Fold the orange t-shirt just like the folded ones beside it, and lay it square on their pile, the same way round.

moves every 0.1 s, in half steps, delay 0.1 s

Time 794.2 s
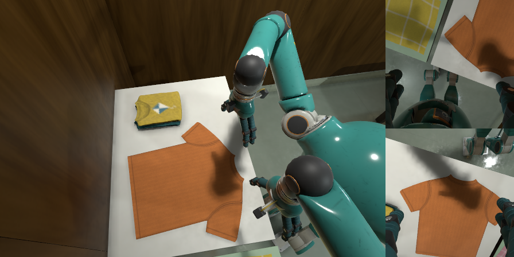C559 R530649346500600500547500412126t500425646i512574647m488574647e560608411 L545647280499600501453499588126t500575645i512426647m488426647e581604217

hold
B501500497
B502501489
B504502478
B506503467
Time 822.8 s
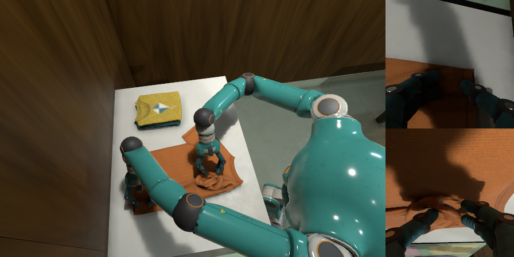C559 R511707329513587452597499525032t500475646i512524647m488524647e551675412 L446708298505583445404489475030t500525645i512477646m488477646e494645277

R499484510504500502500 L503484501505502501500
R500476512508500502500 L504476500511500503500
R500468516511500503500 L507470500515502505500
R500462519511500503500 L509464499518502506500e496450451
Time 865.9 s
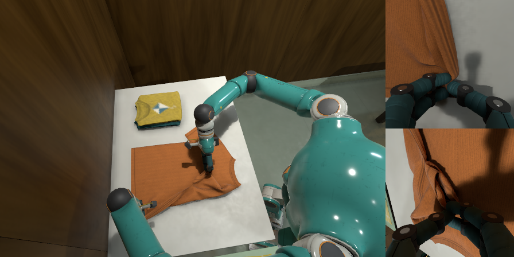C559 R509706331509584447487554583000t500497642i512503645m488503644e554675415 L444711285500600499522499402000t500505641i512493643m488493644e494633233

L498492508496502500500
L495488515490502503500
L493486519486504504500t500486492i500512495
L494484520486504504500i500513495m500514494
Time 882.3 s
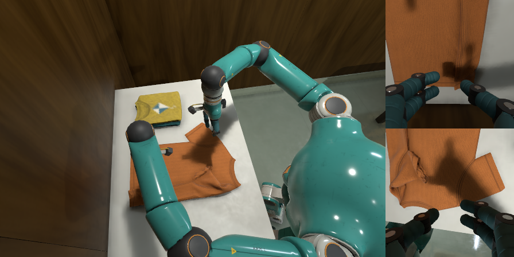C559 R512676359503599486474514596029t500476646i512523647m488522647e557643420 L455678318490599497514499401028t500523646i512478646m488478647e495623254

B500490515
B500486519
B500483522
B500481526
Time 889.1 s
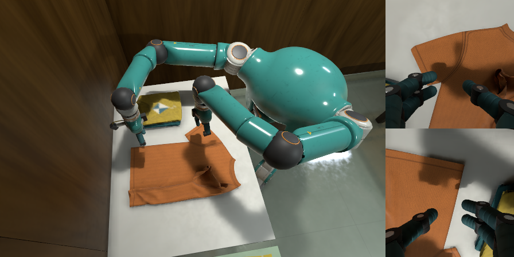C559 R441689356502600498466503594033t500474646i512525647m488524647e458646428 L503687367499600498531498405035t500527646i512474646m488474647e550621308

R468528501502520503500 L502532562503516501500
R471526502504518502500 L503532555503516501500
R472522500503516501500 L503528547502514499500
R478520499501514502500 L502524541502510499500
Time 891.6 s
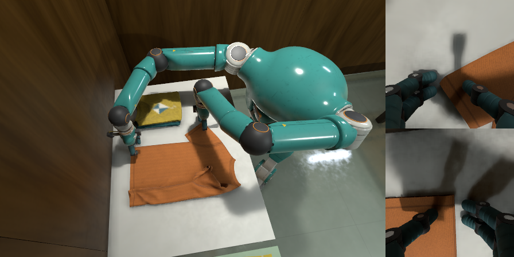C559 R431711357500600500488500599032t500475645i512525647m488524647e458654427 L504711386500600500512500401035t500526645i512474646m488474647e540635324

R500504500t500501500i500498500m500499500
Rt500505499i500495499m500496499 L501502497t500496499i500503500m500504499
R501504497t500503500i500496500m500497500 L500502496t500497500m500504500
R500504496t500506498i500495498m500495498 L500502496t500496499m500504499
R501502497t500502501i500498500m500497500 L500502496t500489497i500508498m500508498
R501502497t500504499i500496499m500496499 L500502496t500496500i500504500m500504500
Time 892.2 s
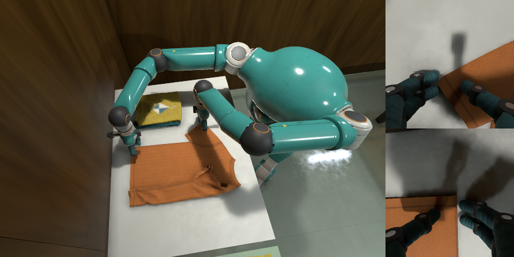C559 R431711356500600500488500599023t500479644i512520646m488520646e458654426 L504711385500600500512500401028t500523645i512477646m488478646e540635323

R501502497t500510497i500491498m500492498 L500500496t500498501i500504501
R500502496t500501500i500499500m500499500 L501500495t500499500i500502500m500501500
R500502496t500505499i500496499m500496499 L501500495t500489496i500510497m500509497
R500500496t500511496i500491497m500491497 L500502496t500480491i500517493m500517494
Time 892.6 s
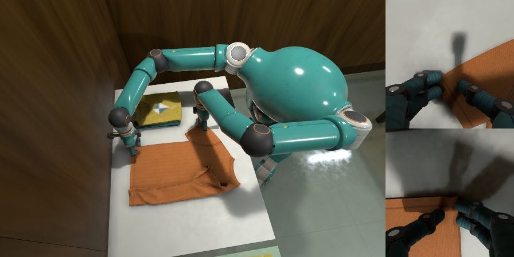C559 R431712356500600500488500599012t500486643i512514645m488515645e458655425 L504711384500600500512500401019t500518644i512481646m488482646e540635322

R501500497t500520491i500484494m500484494 L501500497t500480491i500516494m500516494
R501500497i500485494m500485494 L500500496t500486494i500512496m500513496
R501500495t500512494i500489496m500489496 L501500495t500490496i500509497
R500500493t500511495 L501500495m500510497
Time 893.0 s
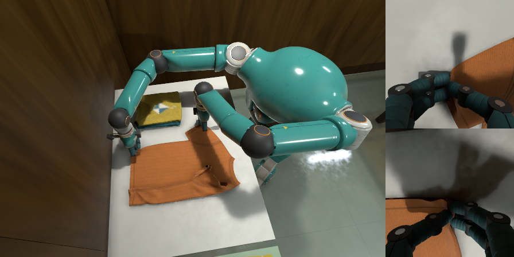C559 R431712355500600500488500599000t500495640i512507643m488508643e458655425 L504712383500600500512500401000t500504639i512492642m488493642e540635321

R500500493i500490496m500490496 L500500493t500489495i500510496m500511496
R500500493t500512494i500489496m500489496 L500500493i500511496
R501500495 L500500493t500488495
R501500495 L501500495t500488494i500512495m500512495
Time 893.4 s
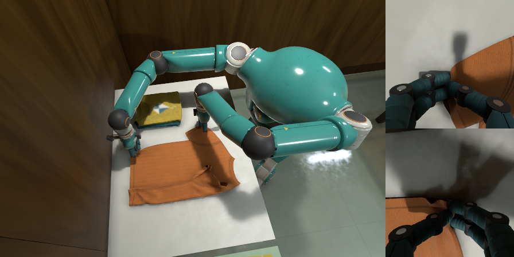C559 R431712353500600500488500599000t500496641i512507643m488507643e458655423 L504712382500600500512500401000t500504640i512493643m488493644e541635320

Rt500513493i500488495m500488495 L500500496t500487494
Rt500514493 Lt500487493i500513494m500513494
R499502498
R499500498m500488495 L502500499
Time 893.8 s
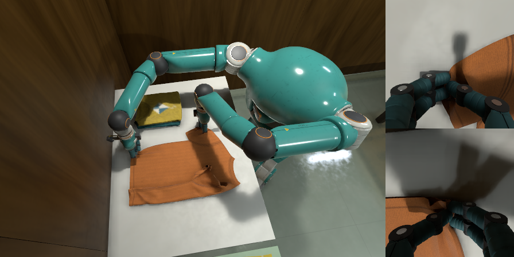C559 R431712353500600500488500599000t500495641i512506644m488506644e458655422 L504712381500600500512500401000t500503641i512492644m488493644e541635319

R501498497501500502500t500514492i500487494m500487494 L501496495503500501500m500514494
R501496495 L503488489
R502492492504500502500t500515492 L503482482503500501500
R501488490505500504500 L503476475505500501500t500486493i500514494
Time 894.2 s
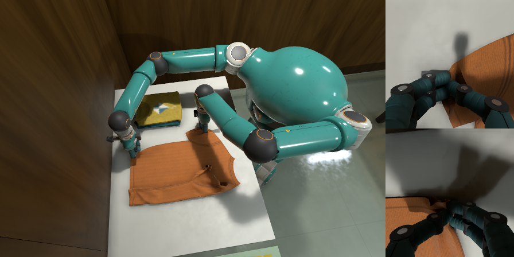C559 R431711352499600501488499599000t500496641i512506644m488506644e458655422 L505710380500600501512501401000t500503641i512493644m488493644e542634317

R503488489506500506500 L505474474507500500500
R503490489505500504500 L505474474
R503490489505500504500m500486494 L505474474504500500500t500486492m500514493
R503488489507500503500i500486494 L503474475505500501500t500485492i500515493m500515493
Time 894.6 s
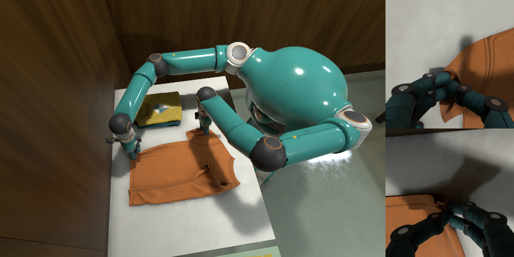C559 R432708350496600505489495599000t500496642i512506644m488507644e458653417 L506704374499600505512505401000t500503642i512493645m488493645e546631308

R502492492505500504500 L504480479504500500500
R501494495504500502500t500515491 L502486485504500500500
Rt500516491i500486493m500486493 L500492493
L501498497
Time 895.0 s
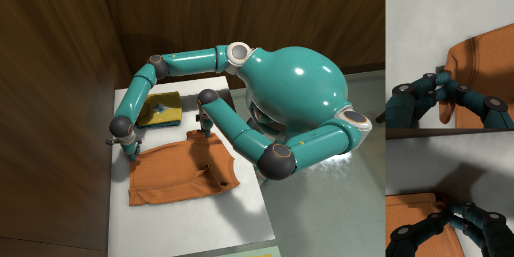C559 R432707348494599508489491599000t500496642i512506645m488506645e459652414 L506700370499600509512509401000t500503642i512493645m488493645e549630304

Lt500485491
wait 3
R499498498 L500494496
R500496496501500502500 L501486490502500499500
R501494495504500502500 L502480485504500500500
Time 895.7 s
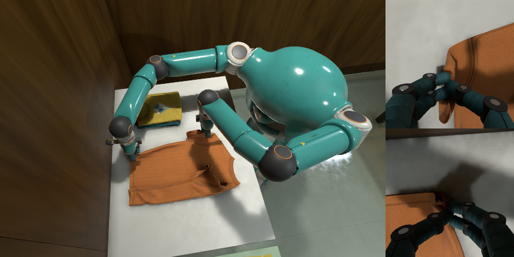C559 R432706348494599508489491599000t500496642i512506645m488506645e459652414 L506699369499600509512509401000t500503642i512493645m488493645e549630303

R503492493505500504500 L505476481505500501500
R501490490505500504500 L506470475505500501500
R503490489505500504500 L505468469507500500500
R504490488508502505500 L504470467507500500500
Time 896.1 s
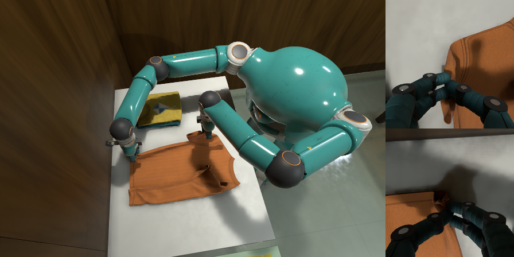C559 R432705346492599511489488599000t500496642i512506645m488506645e459652411 L507694365498599513512513402000t500503642i512493645m488493645e552629298

R502492487508502505500 L506472468507500500500
R502492487507500503500 L506476468507500500500
R502494487507500503500 L505482469509500499500
R503496486508500505500 L504486467510500501500
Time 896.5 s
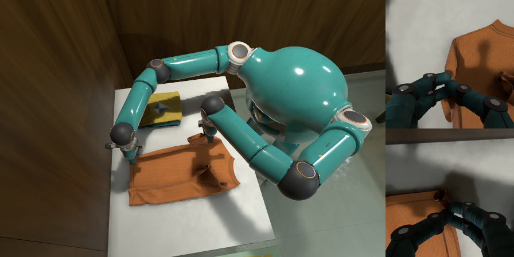C559 R433703344489598517490482598000t500496642i512506645m488506645e461650404 L509688357498598519512519403000t500503642i512493645m488493645e560628289

R503498486506500506500 L505490466508500502500
R503498486506500506500 L505496466507500500500
R502500487508502505500 L504500467507500500500
R502502487508502505500 L504504467510500501500
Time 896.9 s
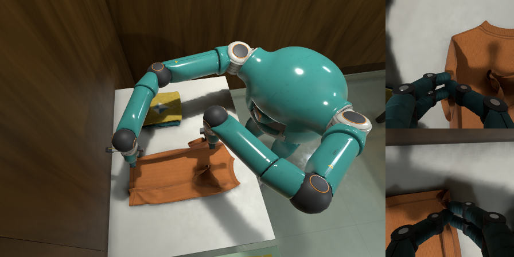C559 R433702341485597521491478597000t500496642i512506645m488506645e462650401 L510686351497597525512525404000t500503642i512493645m488493645e564630284

R502502485508500505500 L505506466510500501500
R502502485508500505500 L505508466510500501500
R503504486508502505500 L505510466510500501500
R502504487506502506500 L505514466510500501500
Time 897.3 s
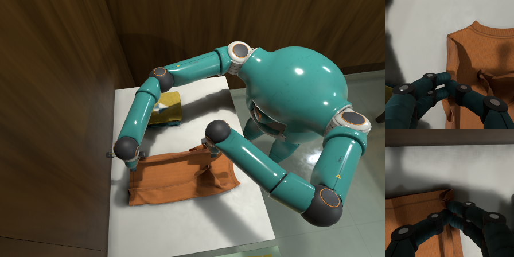C559 R434702338482595527493472596000t500496642i512506645m488506645e465650394 L511687344496595532512532406000t500503642i512493645m488493645e570634278

R502504485506502506500 L504516467508500502500
R502506485508502505500 L503518466508500502500
R502508485508500505500 L504522465510500501500
R502508485508500505500 L504528465510500501500
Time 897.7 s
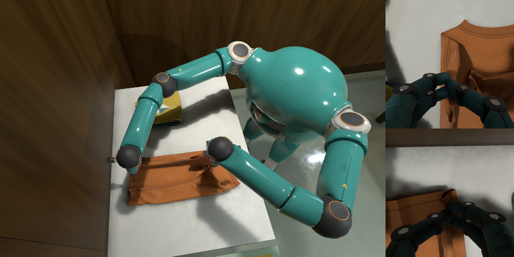C559 R434703335479592532496467594000t500496642i512506645m488506645e468651388 L512690337495592538511538408000t500503642i512493645m488493645e576639272

R501508483508502505500 L503530466509500499500i500515493
R500510484506502506500 L503534466509500499500
R501512486506500506500 L504536467508500502500
R502510487506500506500 L504534472508500502500
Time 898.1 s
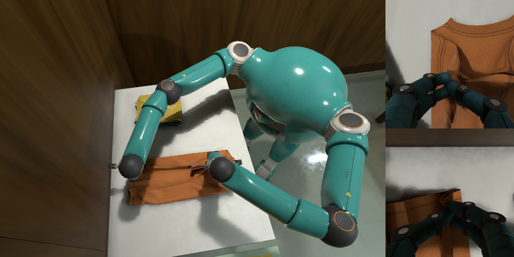C559 R434705332476590537498462592000t500496642i512506645m488506645e472652381 L513697329495589545511545411000t500503642i512493645m488493645e581645268

R503508489505500504500 L503528475507500500500m500516492
R500506493504502502500 L503522482
R499506494 L500516488503500501500
R500502496501500502500 L500510493
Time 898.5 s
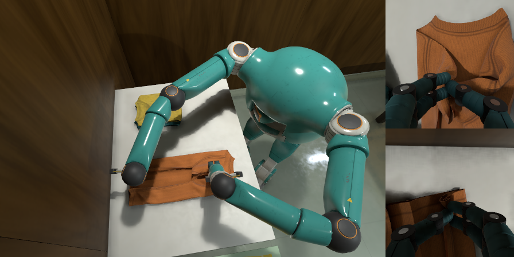C559 R435707329474588541500458591000t500496642i512505645m488506645e476653376 L513703324494587549510549414000t500503642i512493645m488493645e585650266

hold
R500500500
hold
hold
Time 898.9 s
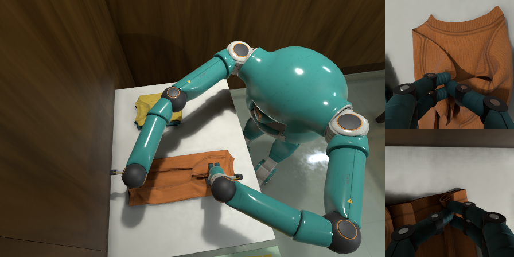C559 R435707329473587541500458591000t500496642i512505645m488506645e477653375 L513704323494586550510550414000t500503642i512493645m488494645e586651266

R501500497 L499500498
R501500495 L500500496
R501500490 L501502490503500501500
R501502486499500503500 L501502486
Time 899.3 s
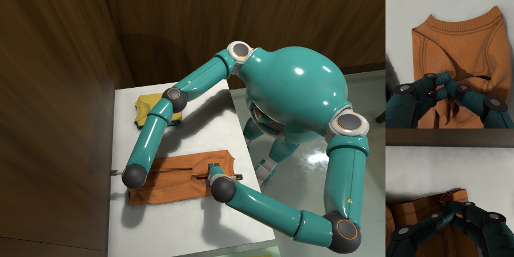C559 R435708328473587541500458591000t500496642i512505645m488506645e478654374 L513704322494586550510550414000t500503642i512493645m488494645e586651266

R502502485498500504500 L501502486
R502500485 L501502486503500501500
R501500486499500503500 L501502486
R502502487499498503500 L501502486
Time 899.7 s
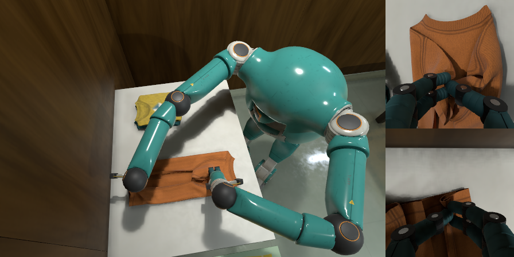C559 R435708325472587540501459591000t500496642i512505645m488506645e481654370 L513705319494585552510552415000t500503642i512493645m488494645e588652265

R501502490 L500502488502500499500
R500500493498500501500 L500500493
L500500496
R499500498
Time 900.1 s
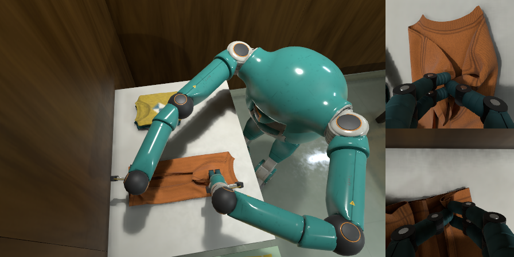C559 R435708323470587539501459591000t500496642i512505645m488506645e483654368 L514705317494585553510553416000t500503642i512493645m488494645e588653265

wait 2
Lm500515493
R500498500t500510495i500491496m500491496 L500498500t500491495i500510495m500510495
R500496500498500501500t500498501i500501500m500501500 L500496500t500503500i500500499m500500499
R502494499497498499500t500490503i500508502m500507502 L501496497t500511503i500494501m500494501
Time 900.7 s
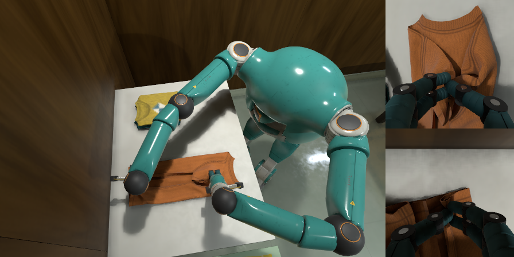C559 R435708323470587539501459591000t500496642i512506645m488506645e484654368 L514705317494585552510553416000t500503642i512493645m488494645e588653265

R501496497495498499500t500485503i500512501m500511501 L501496495t500516504i500489502m500488502
R501496497t500489503i500509502m500508502 L500496493i500491502m500491502
R501496497497500499500t500490501i500509500m500509500 L500494493t500511502i500490501m500490501
R504494495496498500500t500496500i500504500m500504500 L500494493t500504500i500496500m500496500
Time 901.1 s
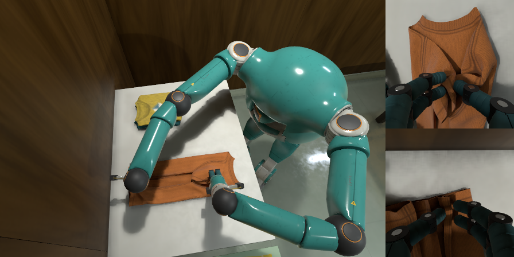C559 R435707322470588536500462593014t500484645i512515646m488515646e481653370 L514704316494585552510553416014t500516645i512485647m488485647e589652265

R503494493495498499500t500494500i500506500m500507500 L501494490t500505500i500494500m500494500
R503494493495500499500t500497500i500504500m500504500 L501494490t500503500m500497500
R505492492496500500500t500495500i500506500m500506500 L502492487t500505500i500495500m500495500
R503488493496498500500i500504500 L502490487t500503500
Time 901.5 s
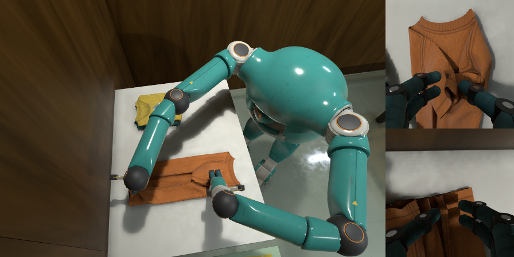C559 R436705321470590532499466594027t500477646i512521646m488521647e479652372 L514703313494585552510553416027t500523646i512479647m488479647e590652264

R502488496496500498500t500496500i500504500m500504500 L501490490499502503500t500504500i500496500m500496500
R502488499496504498500 L499490494498506504500
R503486501496508498500 L499488494497508502500
R505482501495510496500 L499484494495510503500
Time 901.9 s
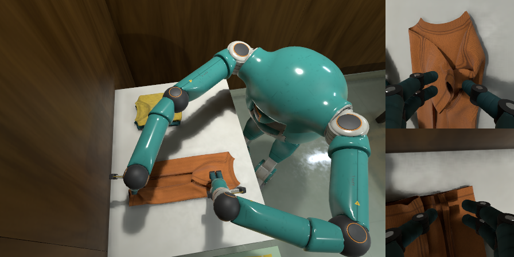C559 R437703320471591530499468595034t500474646i512525646m488525647e479651372 L514701311494585552508552415034t500526646i512475647m488475647e590651264

R508476502492514495500 L499482491493512504500
R511472503492516495500 L500478488492514507500
R514472503491518494500 L499476487491516508500
R515472502489518493500 L500474484491518508500
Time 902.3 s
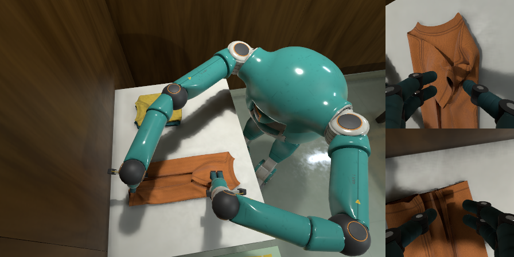C559 R439697320478593528509473596035t500473646i512526646m488526647e478647374 L514696309495588548497548412036t500527646i512474647m488474647e589648265

R516472504490520495500 L500476484490520506500
R519476505491520494500 L500478484488518507500
R521478504489520493500 L500480484489518509500
R524478504489518493500 L500480484491520508500
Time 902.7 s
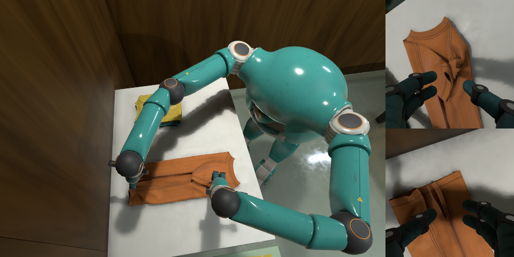C559 R443692321486596523522481596035t500473646i512526646m488526647e474645379 L514691305496591541482540410036t500527646i512474647m488474647e589644265

R523478507490520492500 L500482484491520508500
R525480506490520492500e485482530 L500484484491518508500
R527482507489520493500e482472532 L500484484489518509500e501482502
R530480507489520493500e482474532 L501482483488518507500
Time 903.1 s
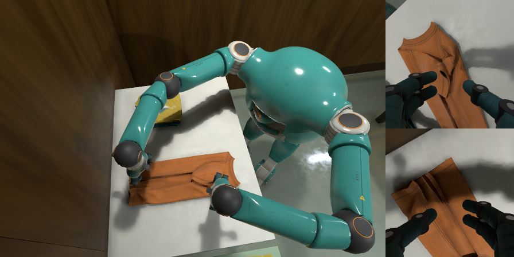C559 R448688322493598517534486593035t500473646i512526646m488526647e471643383 L514688302496593536468533411036t500527646i512474647m488474647e588643266

R532480506489518493500 L500482481490518506500
R533484508490518492500 L500486481491518508500
R533484508490520492500 L499486482491518508500
R536484509489520493500 L501486483489518509500
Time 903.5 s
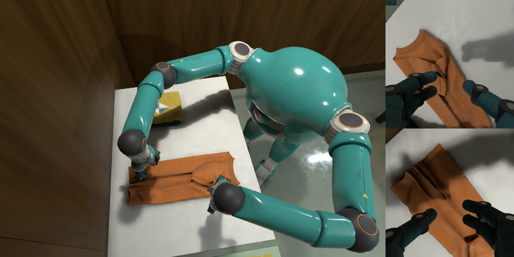C559 R455684323500600509546492588035t500473646i512526646m488526647e468639390 L514684298495596529455524414036t500527646i512474647m488474647e589640266

R537486510489520493500 L501486483489520509500
R538486509490520492500 L501486483490520506500
R541488510490518492500 L500488481490518506500
R541490510489518493500 L500490481491518508500
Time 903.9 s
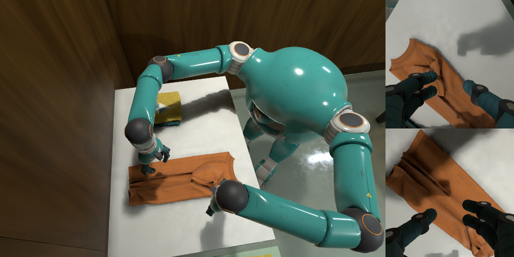C559 R464680325506600500560497580035t500473646i512526646m488526647e464639399 L514681293493598521440513421036t500527646i512474647m488474647e590637266

R539492511491518494500 L500492481491516508500
R538492509491516494500 L501494483491516508500
R533496508491514494500 L502496487491514505500
R527498507494510494500 L501498490495510503500
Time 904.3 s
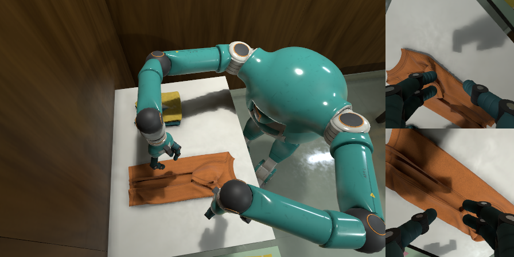C559 R472679327509599492569499572035t500473646i512526646m488526647e462639404 L514679290490598516431504428036t500527646i512474647m488474647e592637266

R519498505495508496500 L500498493497508502500
R514500503498506497500 L500498493497506502500
R508500502
hold
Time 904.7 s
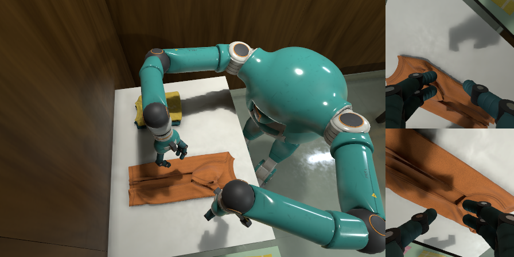C559 R477679328512599488574500567035t500473646i512526646m488526647e461639408 L515678288489599513426500433036t500527646i512474647m488474647e592637265

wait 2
B500501499
B502504494
B504509487
B506514480
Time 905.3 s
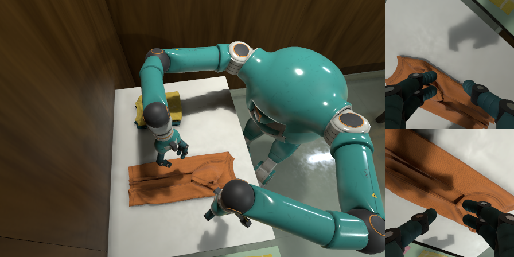C559 R477678329512598487575500566035t500473646i512526646m488526647e462639408 L514678288489599513425500434036t500527646i512474647m488474647e590637264

B507519474
B509523468
B511526463
B512529459
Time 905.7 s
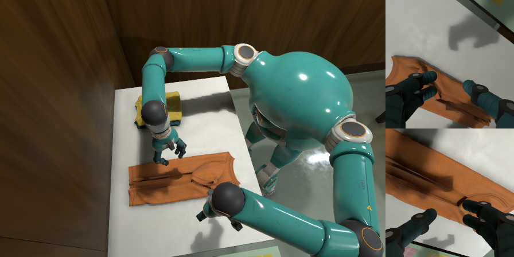C559 R475678330511598486579500561035t500473646i512526646m488526647e465639410 L508678286490599514421500439036t500527646i512474647m488474647e584637258

B514531455
L501500497501500502500 B515533452
B515535449
B515536448
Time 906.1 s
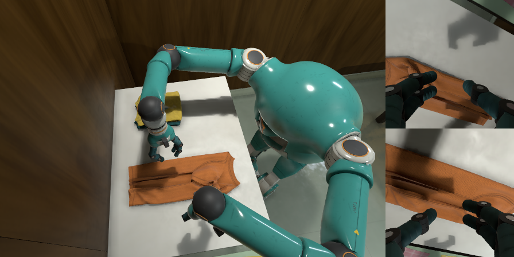C559 R471678333509598485587500550035t500473646i512526646m488526647e472639414 L498678285491598515413500450036t500527646i512474647m488474647e569637246

B516536448
B516536449
B515535450
B514533452
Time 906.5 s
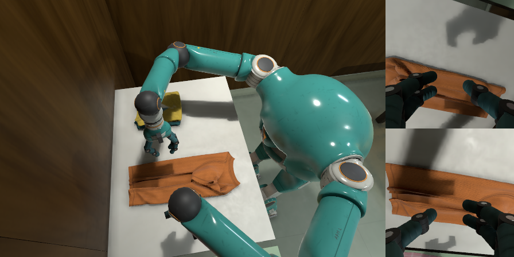C559 R467678337507598484594500535035t500473646i512526646m488526647e481639417 L486678285494598517406500465036t500527646i512474647m488474647e550637236

L501500502 B513530456
B512528460
B511525464
B509521469
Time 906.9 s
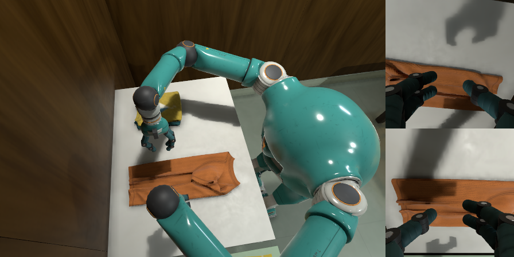C559 R464678341504598483598500522035t500473646i512526646m488526647e489639418 L476678287496598517402500478036t500527646i512474647m488474647e533637229

B507517476
B505512483
B503508489
hold
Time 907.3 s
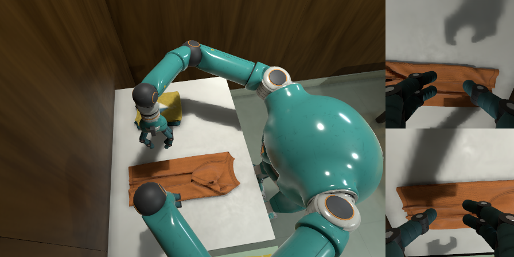C559 R462678344503598483599499515035t500473646i512526646m488526647e493639418 L470679289498598518401500486036t500527646i512474647m488474647e522637227

hold
hold
hold
hold
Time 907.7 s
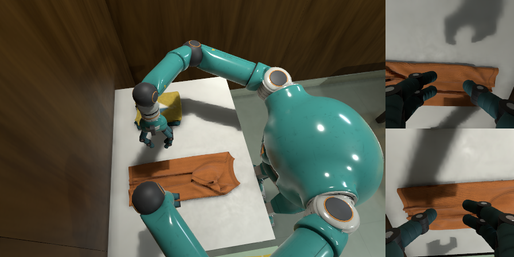C559 R462678344503598483599499514035t500473646i512526646m488526647e494639418 L470678289498598517401500486036t500527646i512474647m488474647e522637227

R493504497 L492504502
R487508494 L485508507
R478516490503500501500 L476514510498500501500
R471520487 L466520514496500500500
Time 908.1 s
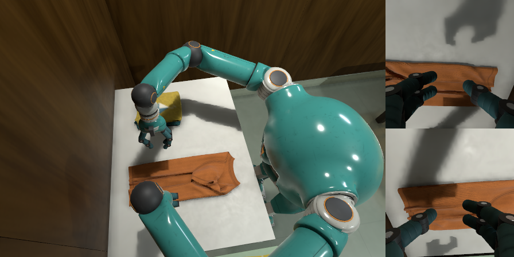C559 R461679343503598483599499514035t500473646i512526646m488526647e493640417 L468679290498598518401500486036t500527646i512474647m488474647e521637228

R462522483504502502500 L458524516496502500500
R456526482 L450526518497502502500
R455528480502500503500 L449528519497500502500
R454530479505500504500 L449528519497500502500
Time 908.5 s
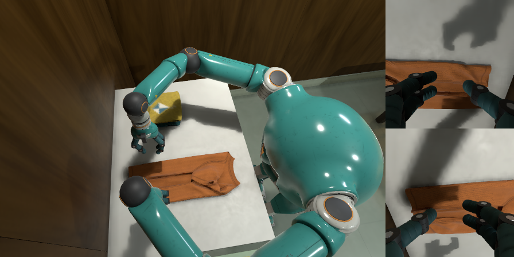C559 R451685339502599486599500513035t500473646i512526646m488526647e490643408 L458685293497599514401499487036t500527646i512474647m488474647e514640238

R454528479505502504500 L449528519495500503500
R455528480 L449528519495500503500
R455530480502500503500 L449528519497500502500
R455528480505500504500 L449528519497500502500
